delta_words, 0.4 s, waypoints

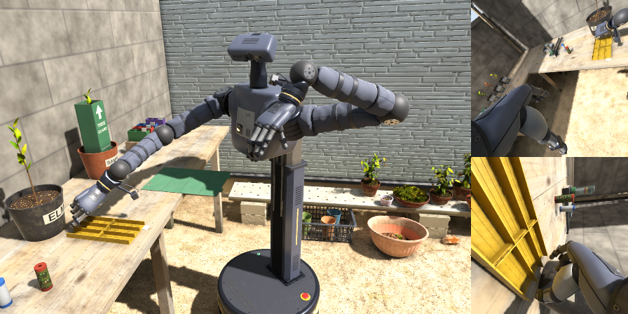R -580 645 1017, -68 72 15, -21 0 -98, 48, tips 16 4 125, 15 90 126, 6 43 74, -10 40 66, -22 39 59. L 77 337 848, 0 100 0, 84 0 54, 96, tips 15 12 123, 21 -106 124, 4 -106 125, -13 -107 122, -28 -104 102. Base. Camera 688, -1 39 92, 100 4 0

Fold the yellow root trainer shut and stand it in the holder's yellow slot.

R left 10 down 2 away 2 tipaway 2 tipleft 8 close 1t500500500i500500500m500500500r500500500l500500500 L right 0
